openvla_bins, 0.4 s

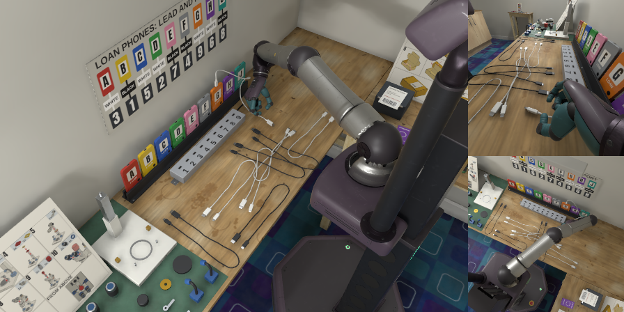R 117 -166 1624, 36 84 40, -72 52 -45, 15, tips 17 26 106, 17 68 107, 6 44 74, -10 40 66, -22 39 60. Base. Camera 1168, 0 -65 -76

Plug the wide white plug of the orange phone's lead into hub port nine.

136 140 129 128 128 128 40 128 128 128 128 128 128 128 128 128 128 128 128 128 128 128 128 128 128
